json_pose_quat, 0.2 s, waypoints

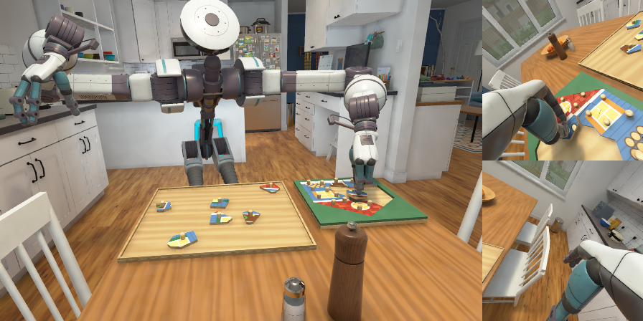R 519 -537 312, 0 0 -100, 82 -57 0, 119, tips 21 -14 152, 30 130 154, 6 130 155. L 784 298 57, -1 0 -100, -90 44 1, 0, tips 21 -44 153, 25 -71 155, 9 -56 78. Base. Camera 1424 -269 407, -91 28 -31, 30 95 -4
{"right": {"position": [0.519, -0.537, 0.312], "rotation": [0.001, -0.886, -0.464, -0.002], "gripper": 0.119, "thumb": [0.021, -0.014, 0.152], "index": [0.030, 0.130, 0.154], "middle": [0.006, 0.130, 0.155]}, "left": {"position": [0.784, 0.298, 0.057], "rotation": [0.003, 0.527, -0.850, -0.003], "gripper": 0.000, "thumb": [0.021, -0.044, 0.153], "index": [0.025, -0.071, 0.155], "middle": [0.009, -0.056, 0.078]}, "base": [0.000, 0.000, 0.000]}

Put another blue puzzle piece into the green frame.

{"left": {"position": [0.785, 0.298, 0.052], "rotation": [0.004, 0.549, -0.836, -0.003], "thumb": [0.023, -0.053, 0.150], "index": [0.026, -0.062, 0.152]}}
